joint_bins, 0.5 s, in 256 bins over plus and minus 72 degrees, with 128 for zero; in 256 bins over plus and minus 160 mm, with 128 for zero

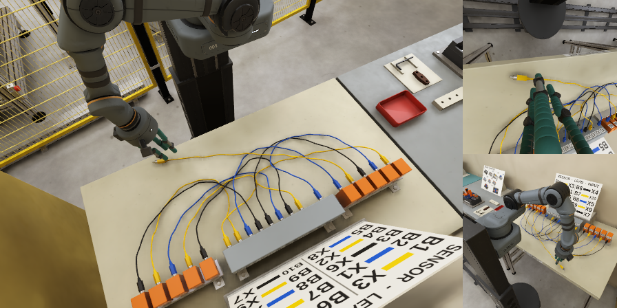R joints -3 89 61 107 5 31 33, 263 -270 918, 8 24 -97, -66 74 13, 30. Torso joints 936. Base. Camera 730 -228 1683, -42 17 -89, 44 90 -4

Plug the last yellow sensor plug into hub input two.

133 122 140 117 128 127 128 60 128 128 128 128
